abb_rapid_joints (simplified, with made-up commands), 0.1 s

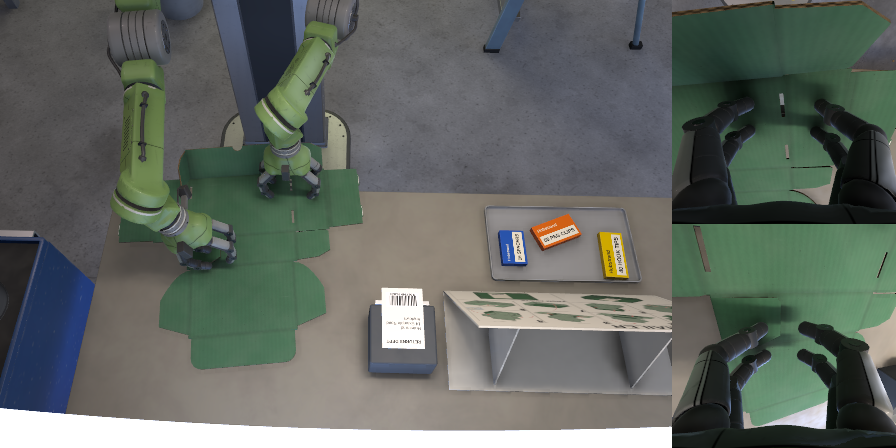R joints -8 30 28 30 52 -106 -59, 620 -43 854, -2 32 -95, -16 93 32, 33, tips 19 -25 148, 18 24 146, -18 24 146, -18 -24 147. L joints -16 -12 43 74 132 131 58, 451 94 837, 1 0 -100, 0 100 0, 66, tips 19 41 146, 18 -41 146, -18 -43 147, -18 41 146. Torso joints 752. Base. Camera 1077 209 1898, -45 -1 -89, -2 100 0
T_ROB_R: MoveAbsJ [-7.6,30.4,27.6,30.5,52.3,-105.8,-58.7], v10, fine, tool0;
T_ROB_R: g_MoveTo 33.0;
T_ROB_R: Set_thumb [18.6,-24.9,147.5];
T_ROB_R: Set_index [18.4,24.1,146.4];
T_ROB_R: Set_middle [-18.4,23.8,146.5];
T_ROB_R: Set_ring [-18.4,-24.2,146.8];
T_ROB_L: MoveAbsJ [-15.5,-12.4,42.6,74.4,132.3,131.1,57.8], v10, fine, tool0;
T_ROB_L: g_MoveTo 66.5;
T_ROB_L: Set_thumb [18.8,41.1,146.2];
T_ROB_L: Set_index [18.4,-41.4,146.3];
T_ROB_L: Set_middle [-18.4,-43.4,146.6];
T_ROB_L: Set_ring [-18.4,41.5,146.4];
Set_torso [751.5];
Set_base [0.0,0.0,0.0];

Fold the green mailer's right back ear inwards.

T_ROB_R: MoveAbsJ [-8.0,28.9,31.2,31.7,50.0,-109.6,-55.8], v150, fine, tool0;
T_ROB_R: g_MoveTo 40.1;
T_ROB_R: Set_thumb [17.6,-31.9,148.6];
T_ROB_R: Set_index [18.4,24.0,146.0];
T_ROB_R: Set_middle [-18.4,24.4,146.1];
T_ROB_R: Set_ring [-18.4,-23.9,146.4];
T_ROB_L: MoveAbsJ [-15.9,-11.8,40.8,73.6,133.0,128.9,59.4], v80, fine, tool0;
T_ROB_L: g_MoveTo 69.9;
T_ROB_L: Set_thumb [18.8,41.2,146.2];
T_ROB_L: Set_index [18.4,-44.9,148.4];
T_ROB_L: Set_middle [-18.4,-42.4,146.6];
T_ROB_L: Set_ring [-18.4,37.0,147.2];
Set_torso [750.4];
Set_base [-0.1,-0.1,0.0];
